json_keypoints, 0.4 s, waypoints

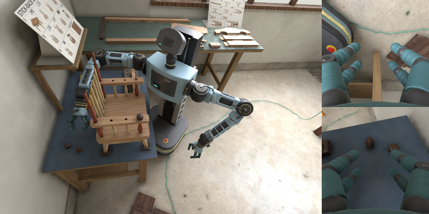R 627 -262 714, 67 38 -64, 49 -87 0, 50, tips 19 -34 131, 19 33 131, -19 33 131, -19 -33 131. L 197 380 444, 15 -15 -98, 71 71 0, 50, tips 19 33 131, 19 -33 131, -19 -33 131, -19 33 131. Base. Camera 807 381 1595, -56 -30 -77, -56 82 9
{"right": {"points": [546.9, -307.6, 791.3, 609.5, -231.3, 714.4, 644.3, -292.6, 714.2], "thumb": [18.6, -33.7, 130.9], "index": [18.6, 33.0, 131.4], "middle": [-18.6, 33.1, 131.0], "ring": [-18.6, -32.7, 130.9]}, "left": {"points": [179.3, 397.9, 561.5, 221.4, 404.8, 444.1, 172.2, 355.6, 444.2], "thumb": [18.6, 33.1, 131.3], "index": [18.6, -32.7, 131.3], "middle": [-18.6, -32.7, 131.3], "ring": [-18.6, 32.7, 131.3]}, "base": [0.0, 0.0, 0.000]}

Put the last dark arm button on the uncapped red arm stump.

{"right": {"points": [637.6, -321.0, 769.3, 700.4, -245.1, 692.3, 734.7, -306.5, 692.0], "index": [18.6, 33.4, 131.0], "middle": [-18.6, 33.0, 131.0]}, "left": {"points": [179.6, 398.0, 561.4, 221.6, 404.8, 444.0, 172.5, 355.7, 444.1], "thumb": [18.6, 33.3, 131.4], "index": [18.6, -32.9, 131.3], "middle": [-18.6, -32.9, 131.3], "ring": [-18.6, 32.9, 131.3]}, "base": [0.1, 0.1, 0.000]}
